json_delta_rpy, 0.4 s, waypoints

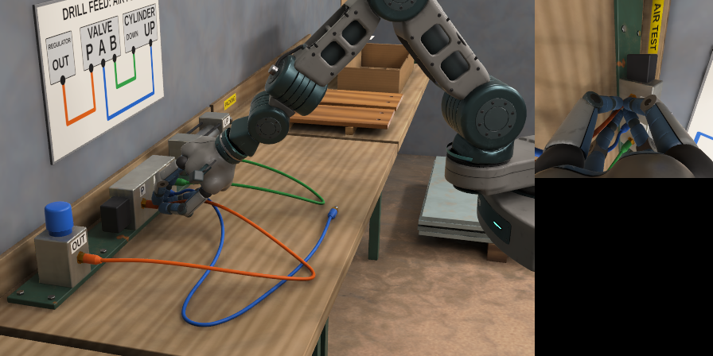R 761 8 923, 72 -25 -65, 20 -82 54, 6, tips 0 -15 157, 11 0 159, 0 10 159, -15 0 157. Base. Camera 625 1302 1445, -4 -94 -35, -100 4 -1

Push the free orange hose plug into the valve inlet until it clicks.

{"arm": {"position": {"x": 1.5, "y": 0.4, "z": 0.7}, "rotation": {"roll": -0.1, "pitch": -0.4, "yaw": 0.3}, "grip": 0.22, "thumb": {"thumb_x": 0.0, "thumb_y": -11.7, "thumb_z": 0.0}, "index": {"index_x": 15.0, "index_y": 0.0, "index_z": -2.0}, "middle": {"middle_x": 0.0, "middle_y": 17.0, "middle_z": -2.0}, "ring": {"ring_x": -15.3, "ring_y": 0.0, "ring_z": -0.2}}, "base": {"forward": 0.2, "left": 0.0, "turn_left": -0.1}}
